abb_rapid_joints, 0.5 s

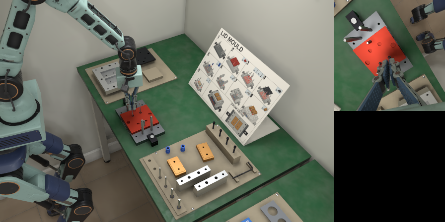R joints -1 23 -7 119 4 38 -89, 445 -33 87, 0 0 -100, -99 16 0, 3. Torso joints 335. Base. Camera 267 -964 1059, 23 64 -73, 95 -32 1
MoveAbsJ [-1.3,23.3,-6.8,118.6,4.3,38.4,-88.9], vmax, fine, tool0;
g_MoveTo 3.4;
Set_torso [334.6];
Set_base [0.0,0.0,0.0];

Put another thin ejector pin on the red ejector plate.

g_MoveTo 20.0;
